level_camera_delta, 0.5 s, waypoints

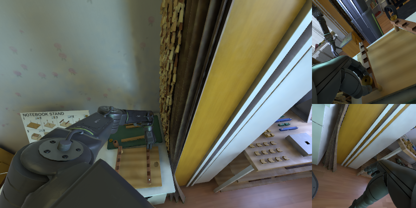R 310 863 -94, -3 100 -9, 31 10 94, 81, tips 13 -10 103, 18 89 104, 3 90 105, -11 90 102, -24 88 86. L -52 755 383, -5 100 -3, -28 1 96, 16, tips 11 -23 104, 20 -53 105, 5 -51 105, -9 -36 47, -18 -35 43. Base. Head 35 45. Camera 1597, 0 70 71, 100 0 0

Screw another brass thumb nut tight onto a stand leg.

R500500500 L500500499500578500485t505484495i498510497m500504499r500500500l500500500 B500500500 E499500
